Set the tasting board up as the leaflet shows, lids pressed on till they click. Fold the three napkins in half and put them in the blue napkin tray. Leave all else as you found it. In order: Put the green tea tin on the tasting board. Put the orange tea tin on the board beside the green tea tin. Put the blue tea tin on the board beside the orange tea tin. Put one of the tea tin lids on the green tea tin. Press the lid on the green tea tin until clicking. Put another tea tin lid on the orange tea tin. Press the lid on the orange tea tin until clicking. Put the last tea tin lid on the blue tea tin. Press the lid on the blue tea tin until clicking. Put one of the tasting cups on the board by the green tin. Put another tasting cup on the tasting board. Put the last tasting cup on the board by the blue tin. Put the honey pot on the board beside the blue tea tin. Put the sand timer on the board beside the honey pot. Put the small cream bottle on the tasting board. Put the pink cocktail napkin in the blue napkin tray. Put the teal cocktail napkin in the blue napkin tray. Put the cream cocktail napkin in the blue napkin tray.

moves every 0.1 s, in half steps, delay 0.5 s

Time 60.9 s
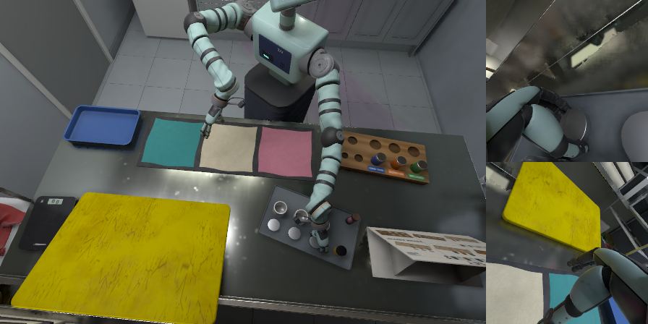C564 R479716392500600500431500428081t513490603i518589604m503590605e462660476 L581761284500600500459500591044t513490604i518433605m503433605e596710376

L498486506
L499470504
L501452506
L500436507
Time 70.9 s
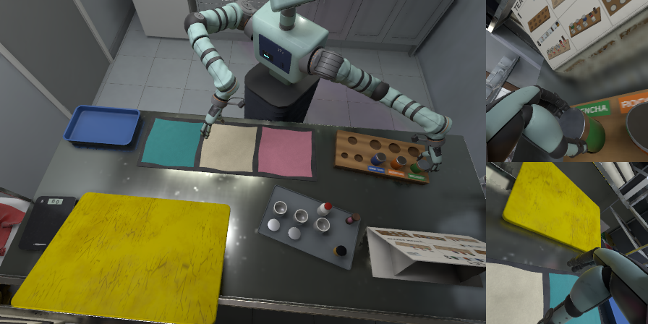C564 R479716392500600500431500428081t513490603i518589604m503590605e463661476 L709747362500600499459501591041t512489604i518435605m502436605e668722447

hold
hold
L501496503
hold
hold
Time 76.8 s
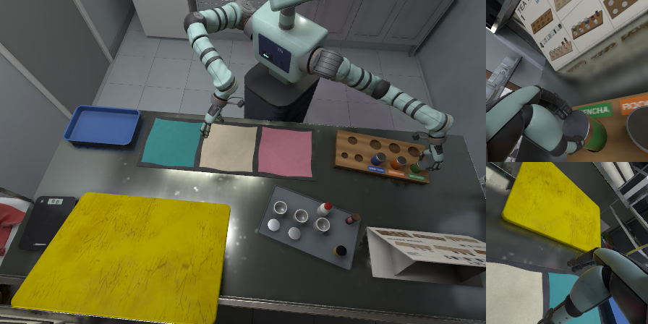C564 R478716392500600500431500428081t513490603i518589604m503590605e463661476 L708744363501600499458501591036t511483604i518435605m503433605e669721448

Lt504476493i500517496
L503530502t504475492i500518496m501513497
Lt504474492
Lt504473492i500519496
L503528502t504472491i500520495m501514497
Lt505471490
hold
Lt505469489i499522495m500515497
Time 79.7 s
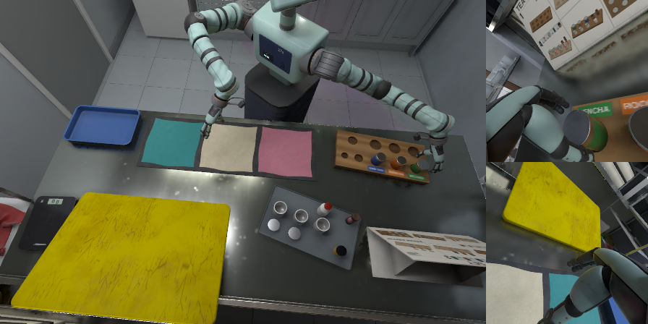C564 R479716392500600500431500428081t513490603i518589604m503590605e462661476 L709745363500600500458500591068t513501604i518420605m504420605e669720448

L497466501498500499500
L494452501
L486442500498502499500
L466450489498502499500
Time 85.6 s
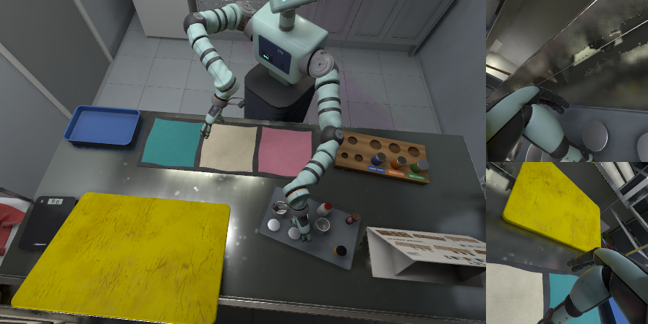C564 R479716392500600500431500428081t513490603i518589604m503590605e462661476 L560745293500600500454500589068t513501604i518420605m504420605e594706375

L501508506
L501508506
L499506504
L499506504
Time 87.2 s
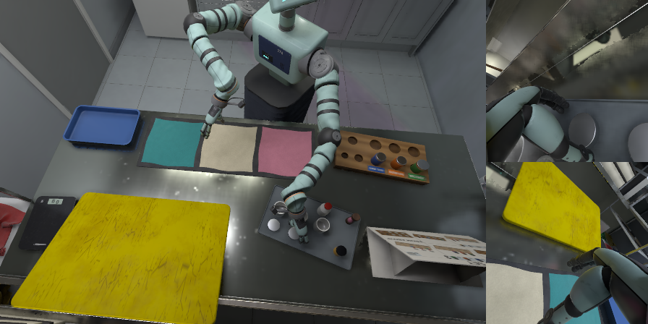C564 R479716392500600500431500428081t513490603i518589604m503590605e462661476 L560756293500600500454500589068t513501604i518420605m504420605e593710376

L499506504
L499504504
L502504504
L502502504
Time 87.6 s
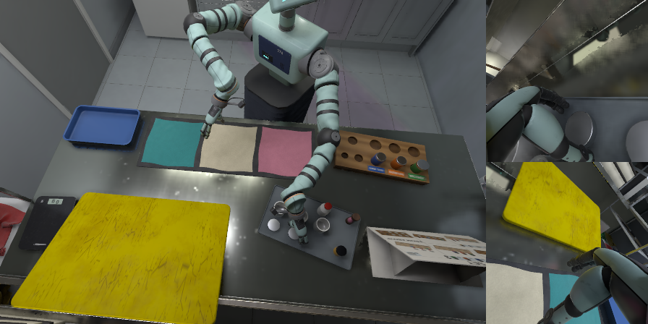C564 R479716392500600500431500428081t513490603i518589604m503590605e462661476 L560758293500600500454501589068t513501604i518420605m504420605e593711376

L501500506
L499498504
L501498503
hold
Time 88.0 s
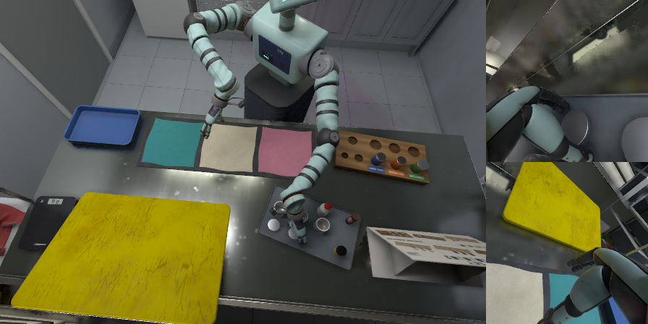C564 R479716392500600500431500428081t513490603i518589604m503590605e462661476 L560760293500600500454500589068t513501604i518420605m504420605e592712376

hold
hold
hold
hold
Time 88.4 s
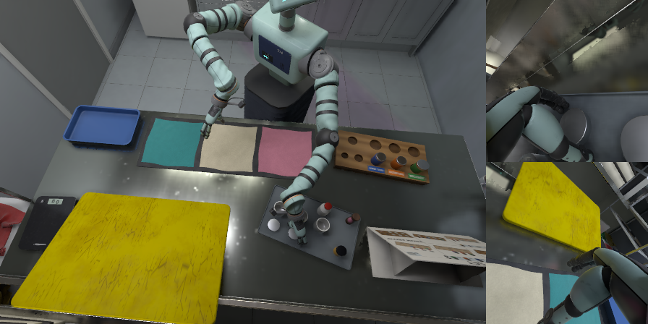C564 R479716392500600500431500428081t513490603i518589604m503590605e462661476 L560761293500600499454501589068t513501604i518420605m504420605e592712377

Lt500494500i500505500m500505500
hold
Lt500494500i500505500m500505500
Lt500495500i500505500m500505500
Lt500494500i500505500m500505500
Li500505500m500505500
Lt500495500i500505500m500505500
Lt500495500i500505500m500505500
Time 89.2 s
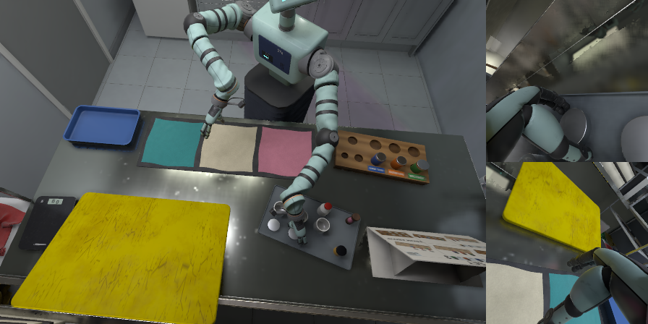C564 R479716392500600500431500428081t513490603i518589604m503590605e462661476 L560761293500600499454501589060t513496604i518424605m504423605e592712377

Lt499500500i500501500m500505500
Li500499500m500505500
Lt500496500i500502500m500501500
Lt501487499i500508499m500502499
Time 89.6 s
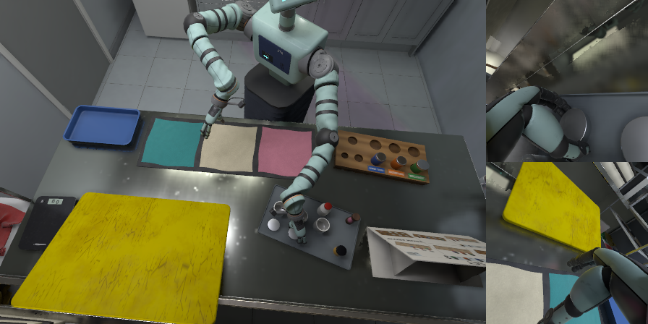C564 R479716392500600500431500428081t513490603i518589604m503590605e462661476 L560761293500600499454501589049t513491604i518430605m504429605e592712376

Lt502479497i500513498m500504499
Lt501478496i499513498m500506499
Lt501478496i499514498m500507499
hold
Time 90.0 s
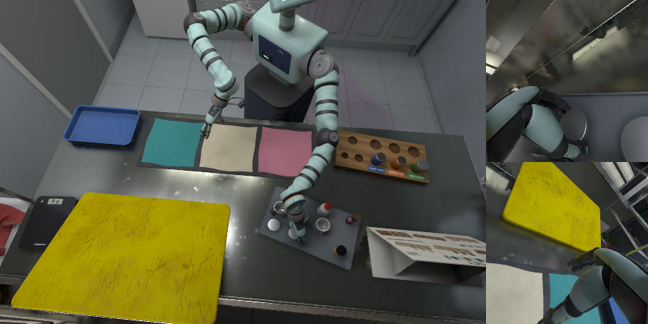C564 R479716392500600500431500428081t513490603i518589604m503590605e462661476 L560761293500600499454501589047t513492604i518431605m504433605e592712376

Lm500507499
hold
hold
hold
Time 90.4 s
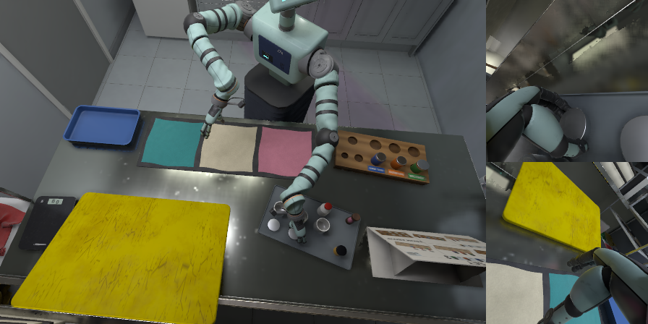C564 R479716392500600500431500428081t513490603i518589604m503590605e462661476 L560761293500600500454500589043t513489604i518433605m503433605e592712376

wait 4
L501484506
L501468506
L499450504500500500500
L499436504e497470493
L499420504
L503412507
L508416510
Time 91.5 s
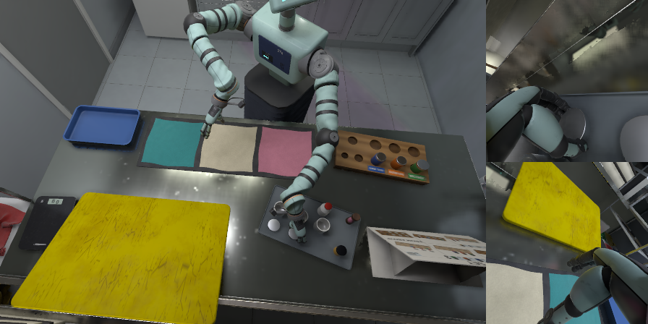C564 R479716392500600500431500428081t513490603i518589604m503590605e462661476 L560759293500600500454500589043t512489604i518433605m503433605e593711376

L517426514500502500500
L534448528
L553468540500504500500
L566482549500506500500
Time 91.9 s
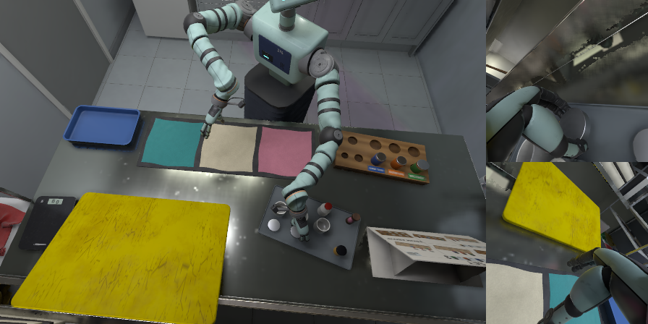C564 R479716392500600500431500428081t513490603i518589604m503590605e462661476 L560745293500600500454500589043t512489604i518433605m503433605e595705375

L574490554e598486522
L576494556503504499500
L576496556503506499500
L576496556503506499500
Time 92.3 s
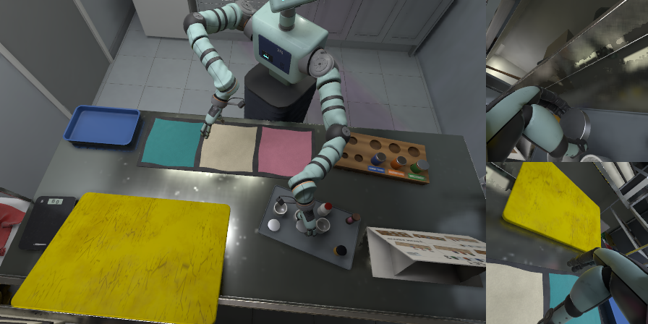C564 R478716392500600500431500428081t513490603i518589604m503590605e462661476 L565732297500600499455501590043t512489604i518433605m503433605e606702375

L573494553502506501500
L559494544502504501500
L549494535
L537498532503504499500
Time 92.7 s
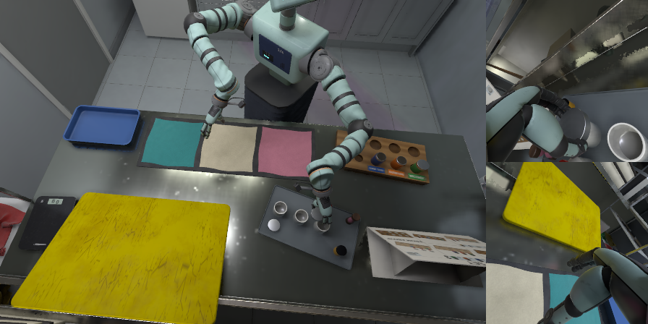C564 R479716392500600500431500428081t513490603i518589604m503590605e462661476 L581730308500600499459501591043t512489604i518433605m503433605e629697382

L537498534e537502532
L555496544500504500500e557574541
L578494549500504500500
L585494552
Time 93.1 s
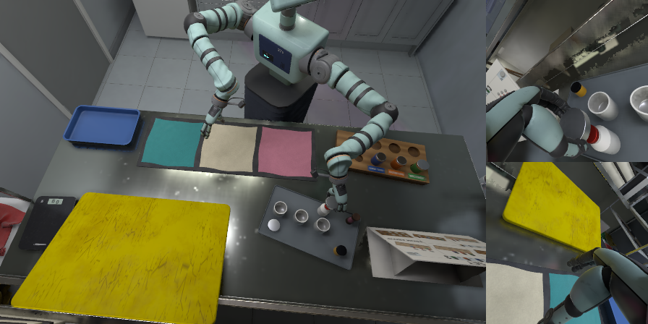C564 R479716392500600500431500428081t513490603i518589604m503590605e462661476 L595730318500600499463501593043t512489604i518433605m503433605e643682392

L584496551501502498500
L581498547
L578502545
L579502543
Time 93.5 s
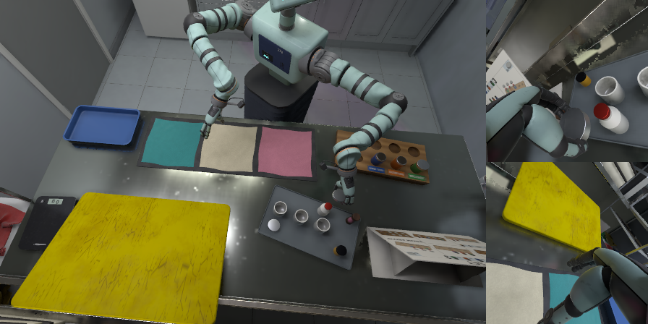C564 R478717392500600500431500428081t513490603i518589604m503590605e462661476 L605730326500600500466500594043t512489604i518433605m503433605e654691402

L581502545
L583502546
L581502545
L579502543
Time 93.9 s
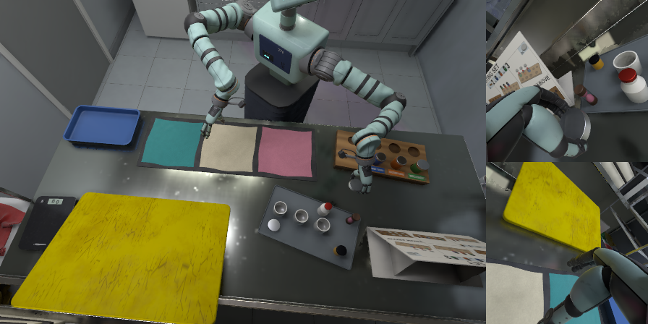C564 R479716392500600500431500428081t513490603i518589604m503590605e462661476 L623729336500600500468500595043t512489604i518433605m503433605e664703416

L579500543t503478496e507530555
L579500543
L579500543
L579500543
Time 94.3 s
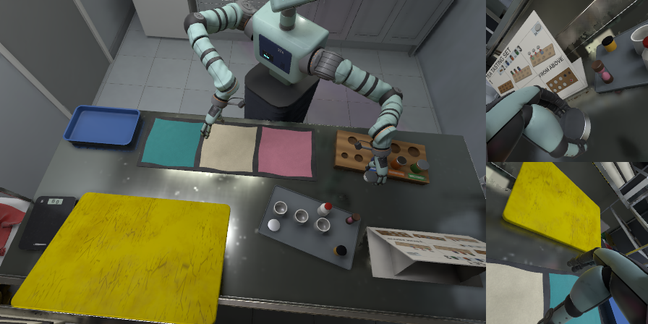C564 R479716392500600500431500428081t513490603i518589604m503590605e462661476 L641730345500600500468500595043t512489604i518433605m503433605e669711431

L578500545
L578500545e496518538
L578502542e493520532
L571508538
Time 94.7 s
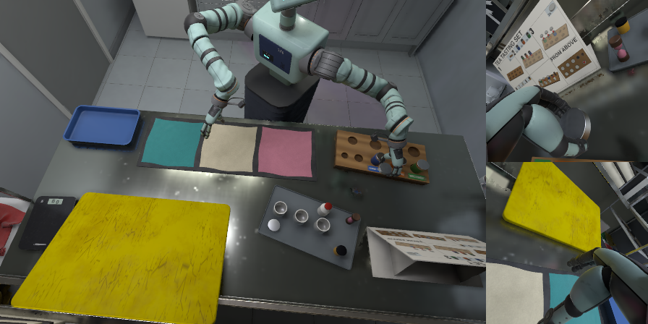C564 R479716392500600500431500428081t513490603i518589604m503590605e462661476 L659731354500600500468500595043t514489604i518433605m503433605e670716444

L558516532t501479496m501507498
L534530521
L512538511
L502534504
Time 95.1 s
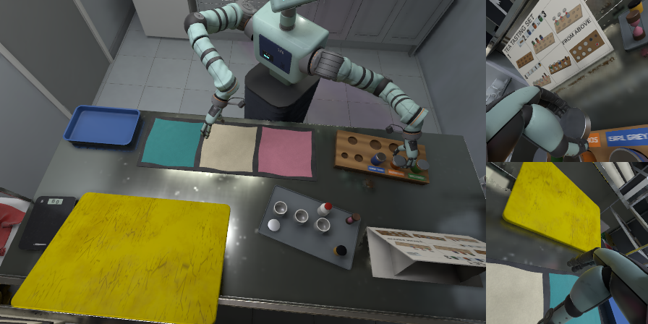C564 R479716392500600500431500428081t513490603i518589604m503590605e462661476 L676732363500600500468500595043t514489604i518433605m503433605e670720453

L499522502
L499508502
hold
hold
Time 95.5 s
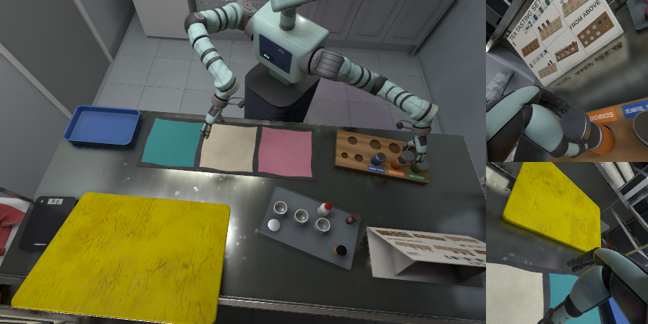C564 R479716392500600500431500428081t513490603i518589604m503590605e462661476 L687737369500600500468500595043t514489604i518433605m504433605e667724457

L499498504
L499502504t500479496
L502504504499498502500
L502502504
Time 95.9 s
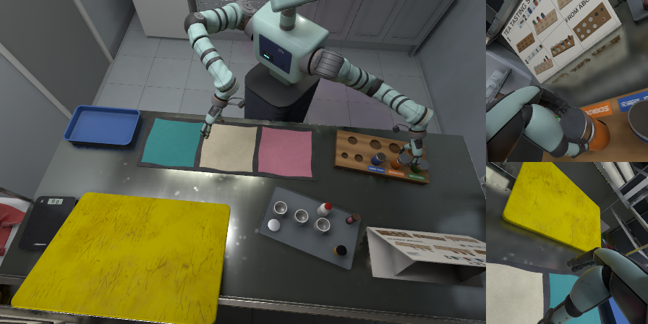C564 R479716392500600500431500428081t513490603i518589604m503590605e462661476 L687742369500600500467500595043t514489604i518433605m504433605e666726457

L501502503
L499504502
L501504503
L499502504e494510494
L498502503
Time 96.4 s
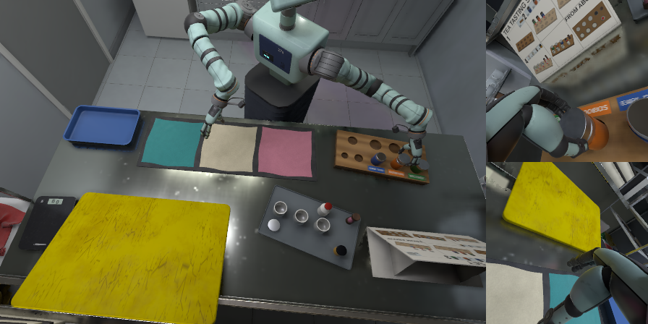C564 R479716392500600500431500428081t513490603i518589604m503590605e462661476 L687743369500600500467500594043t513489604i518433605m504433605e666727458

L499502502
L501504503
L501504503
L501502503
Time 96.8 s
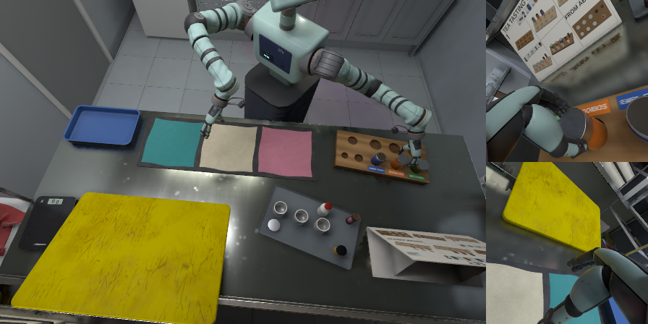C564 R479716392500600500431500428081t513490603i518589604m503590605e462661476 L687745369500600500467500594043t513489604i518433605m504433605e665729457

L501502503
hold
L499502504
L501504503
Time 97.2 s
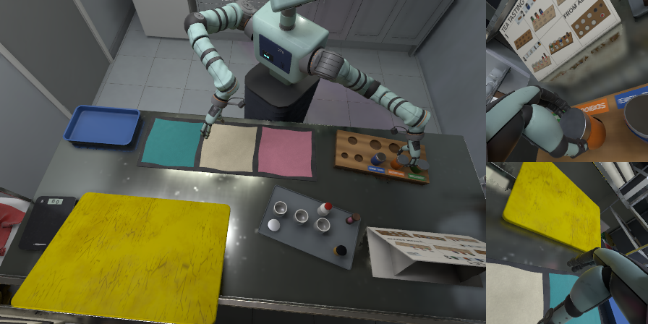C564 R479716392500600500431500428081t513490603i518589604m503590605e462661476 L687746369500600500467500594043t513489604i518433605m504433605e664730457

L501496503
L501496503
hold
hold
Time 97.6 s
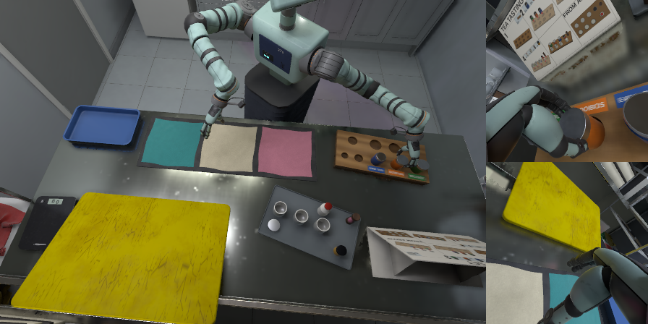C564 R478716392500600500431500428081t513490603i518589604m503590605e462661476 L687747369500600500467500594043t513489604i518433605m504433605e664730457

hold
hold
Lt501483497i499512498m500506499
Lt500493500i500504500m500502500
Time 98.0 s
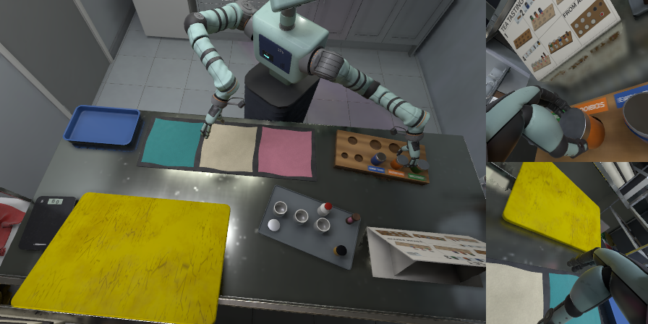C564 R479716392500600500431500428081t513490603i518589604m503590605e462661476 L687747369500600500467500594043t513489604i518433605m504433605e664730457

Lt500501500i500499500m500499500
Lt500501500i500499500m500499500
Lt500501500i500498500m500498500
Lt500502500i500498500m500498500
Lt500505500i500495500m500495500
Lt500505500
hold
Lt500501500
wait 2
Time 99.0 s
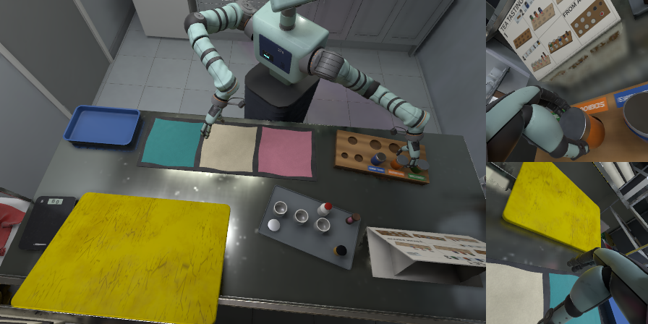C564 R479716392500600500431500428081t513490603i518589604m503590605e462661476 L687747369500600500467500594049t513492604i518429605m503430605e664730457

hold
L501492503
L501486503
L498480503
L495476504
L496482502
hold
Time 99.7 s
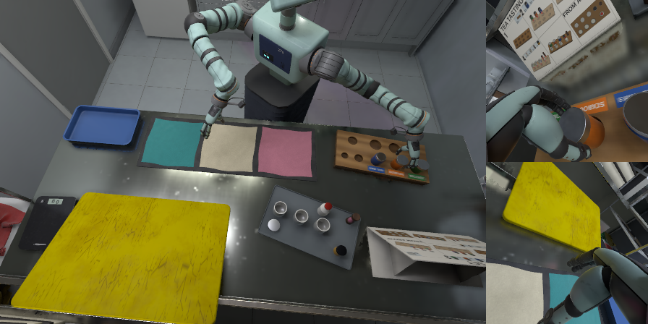C564 R479716392500600500431500428081t513490603i518589604m503590605e462661476 L687747369500600500467500594057t512496604i518426605m503426605e664730457

L501496503501500498500
hold
Lt500497500i500503500m500502500
Lt500492500i500508500m500508500
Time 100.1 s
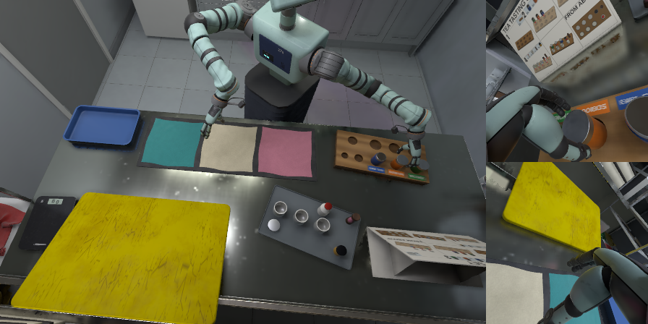C564 R479716392500600500431500428081t513490603i518589604m503590605e462661476 L686743369500600500467500594057t512496604i518426605m503426605e666728457

Lt500488500i500512500m500512500
Lt500488500i500512500m500512500
Lt500499500i500501500m500500501
Lt501493499i500505499m500502500
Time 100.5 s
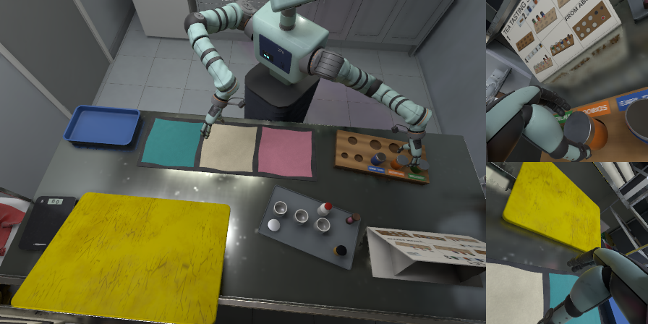C564 R479716392500600500431500428081t513490603i518589604m503590605e462661476 L686743369500600500467500594057t512496604i518426605m503426605e666727457

Lt500498500i500503500m500503500
Lt500496500
Lt500496500i500503500
Lt500499500i500501500
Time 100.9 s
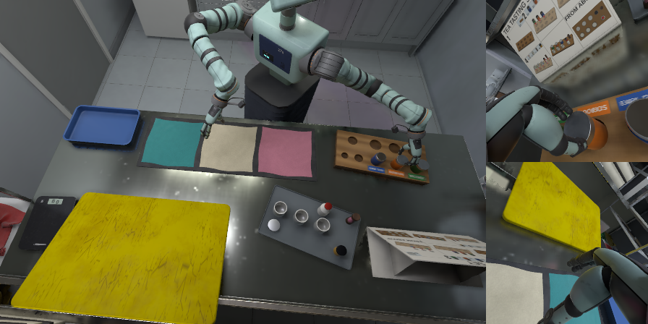C564 R479716392500600500431500428081t513490603i518589604m503590605e462661476 L686743369500600500467500594033t513484605i518438605m503439605e666727457

hold
hold
hold
hold
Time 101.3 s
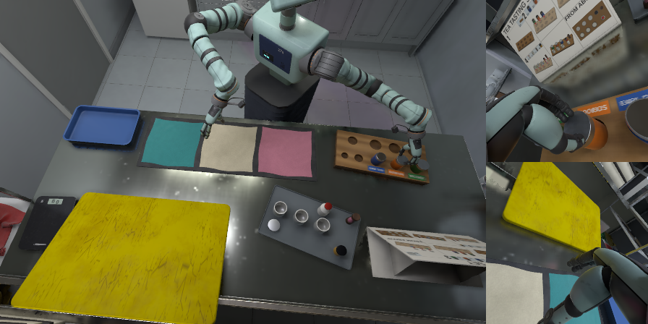C564 R479716392500600500431500428081t513490603i518589604m503590605e462661476 L686743369500600500467500594026t513480604i518441605m503441605e666727457

L499496502
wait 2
L501498503
L501502503
L501508503
L499510502
L501516503i500499500
L501518503
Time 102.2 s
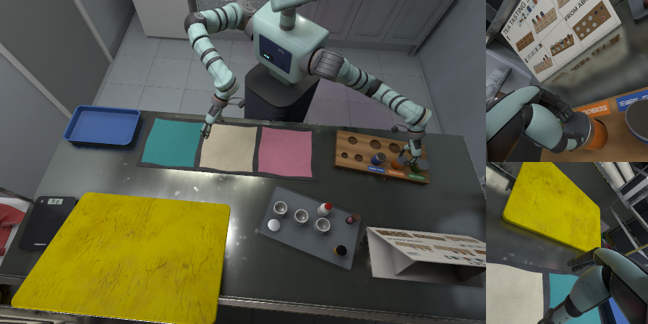C564 R479716392500600500431500428081t513490603i518589604m503590605e462661476 L686743369500600500467500594026t513480604i518442605m503441605e666727457

L502520501
L502520501t500496500i500503500m500502500
L502522501t501488497i500507498m500504499
Lt502481495i500512497m500507498
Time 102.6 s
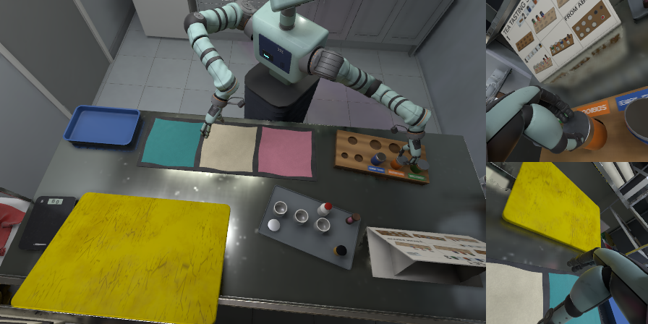C564 R478716392500600500431500428081t513490603i518589604m503590605e462661476 L686744369501600500467500594026t513480604i518441605m503441605e665728457

L503524499t502481494
Lt502484495
Lt500506502i500490503m500495502
L506524492t500510503i500489503
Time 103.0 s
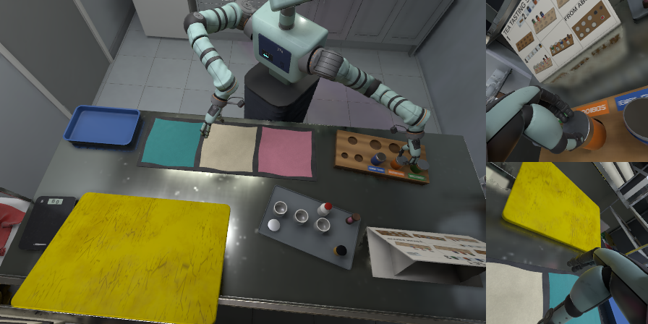C564 R478716392500600500431500428081t513490603i518589604m503590605e463661476 L686744369501600500467501594025t512479604i518441605m503441605e665728457

Lt500513504i500488503m500492503
L504526498t500513504i500488503m500493503
Lt500515504i500487503m500492503
Lt501516503i500487503m500492503
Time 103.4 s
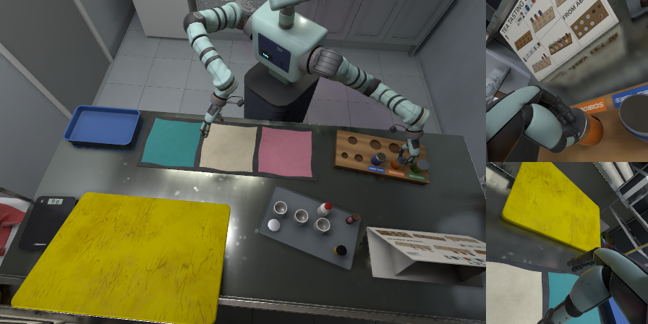C564 R478716393500600500431500428081t513490603i518589604m503590605e462661476 L686744370500600501467500594008t513471601i518452602m503447603e665728457

Lt501518503i501487502m500492503
Lt501520503i501486502m500492503
Lt501521502i501486502
L506528499t501522502i501486502m500491503
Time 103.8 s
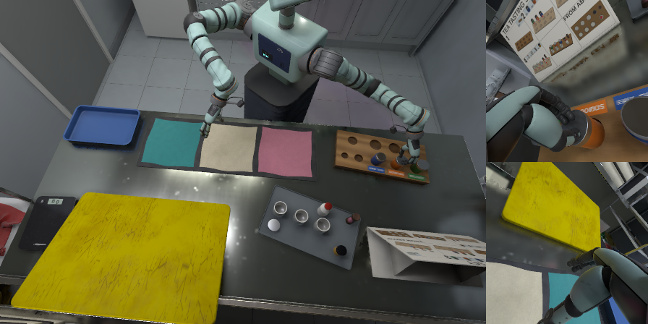C564 R478716393500600500431500428081t513490603i518589604m503590605e462661476 L685744369501600500467500594014t512472603i517447604m503444604e665728457

Lt502524502
L506528499t502522501
Li500490501m500492502
Lt500499500i500492501
Lt499488500i500494501m500496502
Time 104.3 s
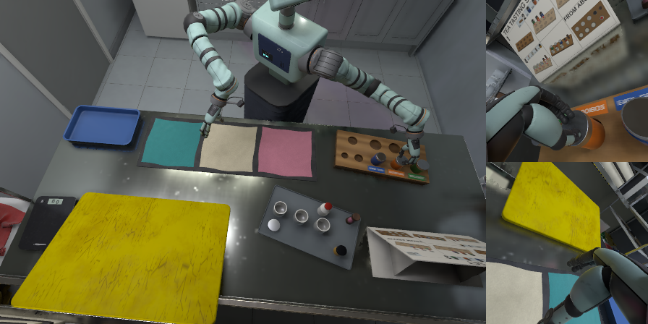C564 R478716393500600500431500428081t513490603i518589604m503590605e462661476 L685744369501600499467501594019t512475604i518443605m504443605e665728457

L506528499505500503500t499486499i500496501m500498502
Lt499490499i500499500m500500502
Li499500500m500501502
Li500501501m500502503
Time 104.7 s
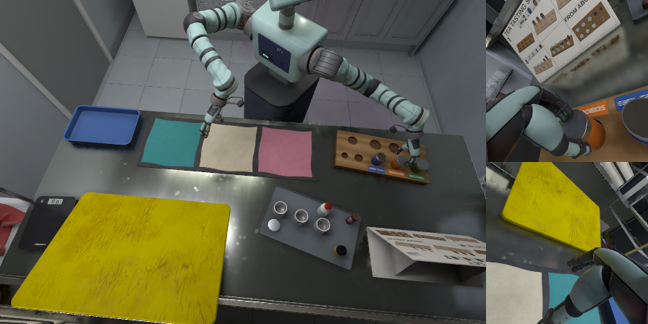C564 R478716393500600500431500428081t513490603i518589604m503590605e462661476 L685744369501600498467502594046t514496605i518437606m504438605e665729458

Li500502501
Lt500497499i500502500m500502502
Lt500496500i500502500m500501502
Lt500496500
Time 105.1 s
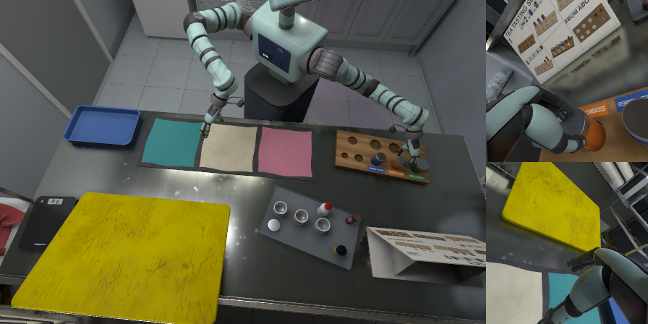C564 R478716393500600500431500428081t513490603i518589604m503590605e462661476 L685744369502600497467503594033t513482605i518435606m504437605e665730458

L506524499t500501500i500496500m500494502
L504512501t500508500i499489500m500486502
L504496501t500515499i499481499m500478500
L504470498t500523499i499474498m500470499
